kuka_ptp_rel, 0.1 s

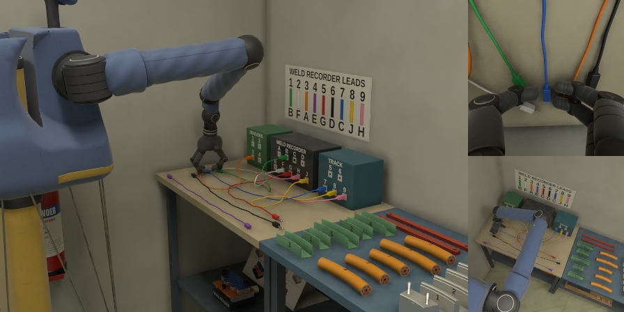R joints 97 4 -119 92 -49 3 11, 732 199 12, 6 21 -98, -97 22 -1, 22, tips 0 -23 158, 15 22 160, -15 22 160. Torso joints 770. Base. Camera -503 -1916 739, 52 81 -26, 84 -55 -2

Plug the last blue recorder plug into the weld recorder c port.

PTP_REL {A1 -0.14, A2 0.00, A3 -0.05, A4 -0.06, A5 0.05, A6 -0.08, A7 -0.07}
GRIP(16.5)
SET_thumb({thumb_x 0.0, thumb_y 3.1, thumb_z -0.5})
SET_index({index_x 0.0, index_y -2.5, index_z 0.0})
SET_middle({middle_x 0.0, middle_y -2.5, middle_z 0.0})
